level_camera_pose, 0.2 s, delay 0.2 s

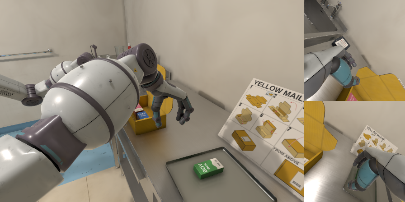R 58 338 503, -1 100 -1, 93 1 36, 62, tips 21 17 153, 30 99 155, 6 99 154. L -166 321 998, 80 25 -55, -46 -33 -82, 40, tips 21 -28 153, 30 -88 154, 5 -88 155. Base. Camera 523, -1 46 89, 100 2 0
R514585376499600499593501536062t500500500i500500500m500500500 L458580500580525445454467418040t500500500i500500500m500500500 B500500500

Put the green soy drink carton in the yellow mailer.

R540585360500600499594500534062
